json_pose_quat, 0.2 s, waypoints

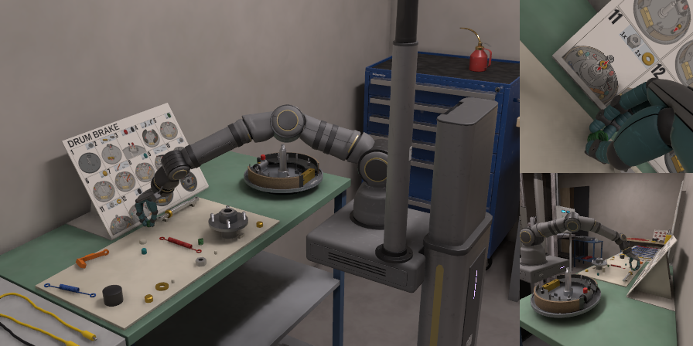R 602 327 889, 0 0 -100, 100 6 0, 8, tips 13 29 104, 20 48 105, 5 51 105. Base. Camera -597 1422 1689, 55 -74 -38, -81 -58 -3
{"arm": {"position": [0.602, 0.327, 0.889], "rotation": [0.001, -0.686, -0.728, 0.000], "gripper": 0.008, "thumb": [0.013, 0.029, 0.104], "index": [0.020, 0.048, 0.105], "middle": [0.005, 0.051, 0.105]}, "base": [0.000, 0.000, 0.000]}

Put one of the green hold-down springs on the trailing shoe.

{"arm": {"position": [0.593, 0.290, 0.921], "rotation": [0.002, -0.685, -0.729, 0.001], "gripper": 0.000, "thumb": [0.014, 0.035, 0.102], "index": [0.020, 0.045, 0.105], "middle": [0.005, 0.048, 0.104]}}
